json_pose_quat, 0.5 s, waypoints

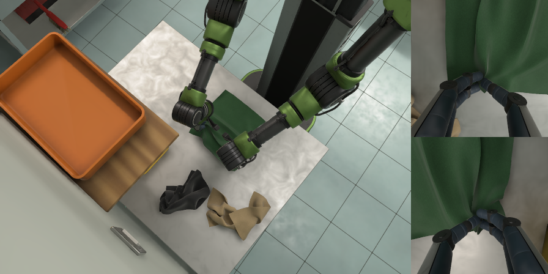R 412 -94 844, 4 0 -100, 100 -6 4, 0, tips 0 -7 144, 12 4 146, -12 6 146. L 422 98 843, 4 -1 -100, -100 6 -4, 0, tips 0 9 145, 12 -3 146, -12 -4 146. Base. Camera 729 210 2141, -21 -19 -96, -66 75 0
{"right": {"position": [0.412, -0.094, 0.844], "rotation": [0.015, 0.727, 0.686, 0.014], "gripper": 0.000, "thumb": [0.000, -0.007, 0.144], "index": [0.012, 0.004, 0.146], "middle": [-0.012, 0.006, 0.146]}, "left": {"position": [0.422, 0.098, 0.843], "rotation": [0.012, -0.686, 0.728, -0.015], "gripper": 0.000, "thumb": [0.000, 0.009, 0.145], "index": [0.012, -0.003, 0.146], "middle": [-0.012, -0.004, 0.146]}, "base": [0.000, 0.000, 0.000]}

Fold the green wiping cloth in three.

{"right": {"position": [0.400, -0.094, 0.863], "rotation": [0.037, 0.727, 0.685, 0.035], "thumb": [0.000, 0.014, 0.131], "index": [0.012, -0.014, 0.136], "middle": [-0.012, -0.014, 0.136]}, "left": {"position": [0.410, 0.098, 0.863], "rotation": [0.033, -0.685, 0.727, -0.036], "thumb": [0.000, -0.016, 0.131], "index": [0.012, 0.017, 0.136], "middle": [-0.012, 0.014, 0.136]}}
